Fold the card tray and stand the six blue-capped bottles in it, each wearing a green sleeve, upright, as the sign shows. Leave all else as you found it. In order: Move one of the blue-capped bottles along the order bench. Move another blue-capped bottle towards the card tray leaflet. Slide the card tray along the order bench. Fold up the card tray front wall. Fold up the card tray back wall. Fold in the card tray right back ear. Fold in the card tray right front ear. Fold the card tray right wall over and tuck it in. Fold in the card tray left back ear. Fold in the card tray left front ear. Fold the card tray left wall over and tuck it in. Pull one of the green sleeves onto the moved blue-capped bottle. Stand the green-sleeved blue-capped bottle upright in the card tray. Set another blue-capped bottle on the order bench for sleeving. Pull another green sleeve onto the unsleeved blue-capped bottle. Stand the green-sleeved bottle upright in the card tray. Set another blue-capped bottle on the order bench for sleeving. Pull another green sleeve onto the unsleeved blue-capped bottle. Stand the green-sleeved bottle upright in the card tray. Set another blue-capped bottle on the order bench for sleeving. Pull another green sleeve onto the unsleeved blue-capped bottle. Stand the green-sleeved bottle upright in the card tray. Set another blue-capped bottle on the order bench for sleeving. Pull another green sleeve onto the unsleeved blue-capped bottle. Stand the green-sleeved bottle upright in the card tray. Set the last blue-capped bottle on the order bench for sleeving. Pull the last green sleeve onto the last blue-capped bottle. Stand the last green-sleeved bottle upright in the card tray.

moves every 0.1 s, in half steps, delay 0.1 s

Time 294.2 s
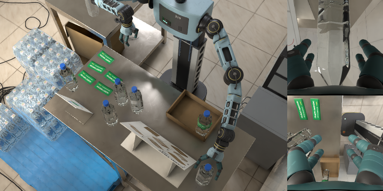C562 R455879545500600500561500580056t519464631i519536631m481536631r481464631e411846603 L555923359458562434584500446102t519559631i519441631m481441631r481559631e592865467

Lt500495500i500504500m500504500r500495500
Lt500495500i500504500m500504500r500495500
Lt500495500i500504500m500504500r500495500
Lt500495500i500504500m500504500r500495500
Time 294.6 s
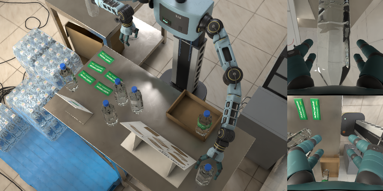C562 R455879545500600500561500580056t519464631i519536631m481536631r481464631e411846603 L555923359457562434584500446091t519553631i519446631m481446631r481553631e592865467

Lt500495500i500504500m500504500r500495500
Lt500495500i500504500m500504500r500495500
Lt500495500i500504500m500504500r500495500
Lt500495500i500504500m500504500r500495500
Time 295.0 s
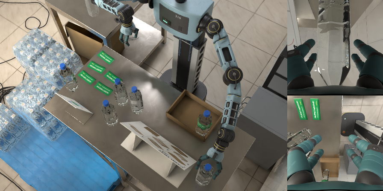C562 R455879545500600500561500580056t519464631i519536631m481536631r481464631e411846603 L555923359457562434584501446080t519546631i519450631m481450631r481547631e592865467

Lt500495500i500504500m500504500r500495500
Lt500495500i500504500m500504500r500495500
Lt500495500i500504500m500504500r500499500
Lt500495500i500504500m500504500
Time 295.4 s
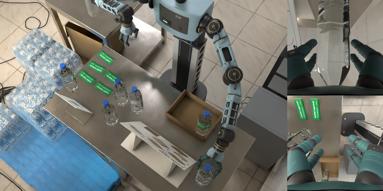C562 R455879545500600500561500580056t519464631i519536631m481536631r481464631e411846603 L555923358457562434584501446068t519539631i519455631m481455631r481543631e592865467

Lt500495500i500504500m500499500
Lt500494500i500510500m500510500r500488500
Lt500480496i500531495m500532495r500467494
Lt500468490i500549485m500550485r500450484
Lt500465488i500553481m500553481r500447479
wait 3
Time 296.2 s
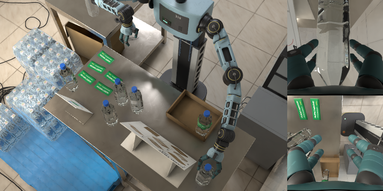C562 R455879545500600500561500580056t519464631i519536631m481536631r481464631e411846603 L555923358457562434584500446061t519535631i519458631m481458631r481540631e592865467

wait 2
L498476504
L502460508
L516448522498506500500
L534448544498514500500
L556448570498524500500
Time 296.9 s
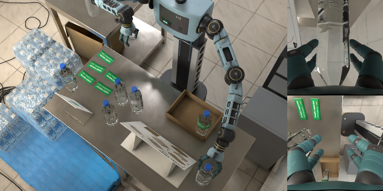C562 R455879544500600500561500580056t519464631i519536631m481536631r481464631e411846604 L555920358457562434584500446061t519535631i519458631m481458631r481540631e595863467

L568452586500530502500
L580452598500536502500
L584456604500540502500
L588456612498544502500
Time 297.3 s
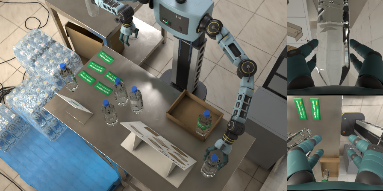C562 R456879545500600500561500580056t519464631i519536631m481536631r481464631e411846604 L566914371448562442574500433061t519535631i519458631m481458631r481540631e615856477

L592456620498546502500
L594456628498548502500
L594456634498548502500
L588460640498550502500e550438566
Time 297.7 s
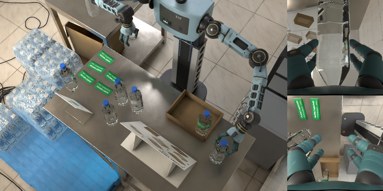C562 R456879545500600500561500580056t519464631i519536631m481536631r481464631e411846604 L579909390436562456557500418061t519535631i519458631m481458631r481540631e626845487

L582462646498550504500e542444564
L568466650500550504500e538454566
L556470652500548504500e532454566
L534472650500546502500
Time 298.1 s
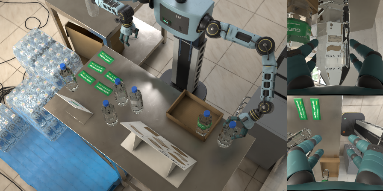C562 R456879545500600500561500580056t519464631i519536631m481536631r481464631e411846604 L590905409427562471537500407061t519535631i519458631m481458631r481540631e632838495

L516476648500544502500
L492478638500542502500
L474482626500540502500
L458486606500536502500
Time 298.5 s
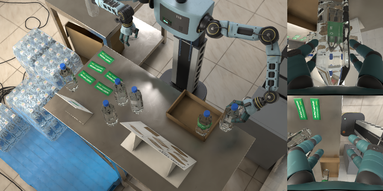C562 R456879545500600500561500580056t519464631i519536631m481536631r481464631e411846604 L593902434422562490512499401061t519535631i519458631m481458631r481540631e636829507

L450490588500532502500
L442490576500526502500
L434492570500522502500
L420492570500520502500
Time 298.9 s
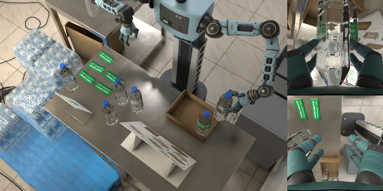C562 R455879545500600500561500580056t519464631i519536631m481536631r481464631e411846604 L586902446421562501498499400061t519535631i519458631m481458631r481540631e636827510

L406492574502520502500
L386492574502520502500
L372492572500522500500
L356492566500524500500
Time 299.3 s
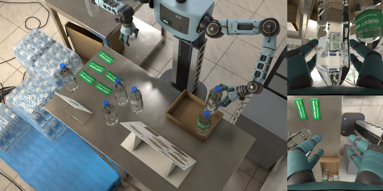C562 R456879545500600500561500580056t519464631i519536631m481536631r481464631e411846603 L570902458422562511486500401061t519535631i519458631m481458631r481540631e635824510

L346494564500526500500
L338494562500528502500
L336494564500528502500
L336494570500528502500
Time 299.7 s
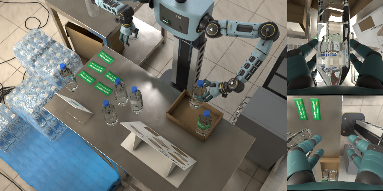C562 R455879545500600500561500580056t519464631i519536631m481536631r481464631e411846603 L546902467425562522473500404061t519535631i519458631m481458631r481540631e632828500

L340494576500526502500
L348494582500524502500
L358492584500522504500
L370492584498522504500
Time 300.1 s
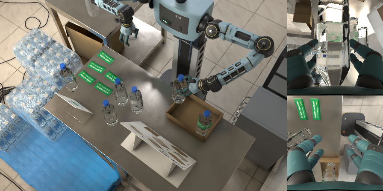C562 R455879545500600500561500580056t519464631i519536631m481536631r481464631e411846603 L525903476429562532460501408061t519535631i519458631m481458631r481540631e628838489

L382492582498520504500e426624440
L396492576498518502500e422606448
L414492566500514502500
L442492548500510502500
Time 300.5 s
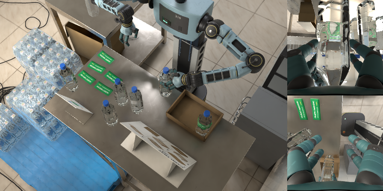C562 R455879545500600500561500580056t519464631i519536631m481536631r481464631e411846603 L506903488432562539450500413061t519535631i519458631m481458631r481540631e618857479

L468492528
Lt499467489i501553480m501552480r501448478
hold
hold
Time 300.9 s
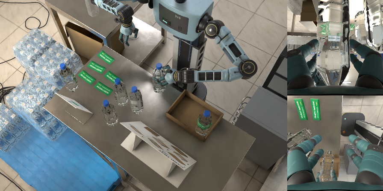C562 R455879545500600500561500580056t519464631i519536631m481536631r481464631e411846603 L498903494434562542446500416061t519535631i519458631m481458631r481540631e611864476

Li501553481m501552481r501448479
Li501553481m501552481r501448479 B500499500
Li501553480m501552480r501448478 B500493500
Li501553480m501552480r501448478 B500480501
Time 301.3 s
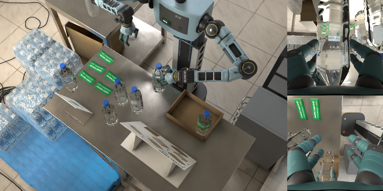C562 R455879545500600500561500580056t519464631i519536631m481536631r481464631e411846604 L498903494433561542446500416061t519535631i519458631m481458631r481540631e611864476

Li501553480m501552480r501448478 B500466501
Li501553481m501552481r501448479 B500454501
Li501553481m501552481r501448479 B500445501
Li501553480m501552480r501448478 B499441502
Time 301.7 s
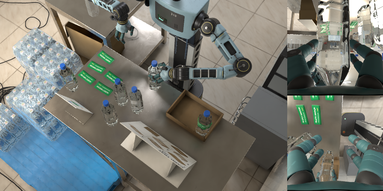C562 R444879554500600500560500580056t519464631i519536631m481536631r481464631e397846616 L487903503433561542447500415061t519535631i519458631m481458631r481540631e596864487

L502496502i501553480m501552480r501448478 B499441502
Li501553480m501552480r501448478 B500446502
Li501553481m501552481r501448479 B500453501
Li501553481m501552481r501448479 B500465501
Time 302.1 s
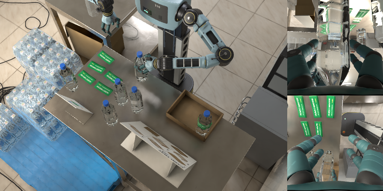C562 R424879569500600500560500580056t519464631i519536631m481536631r481464631e379846627 L467903518433562541447500415061t519535631i519458631m481458631r481540631e580864502

Li501553480m501552480r501448478 B500479501
Li501553480m501552480r501448478
Li501553480m501552480r501448478
Li501553481m501552481r501448479
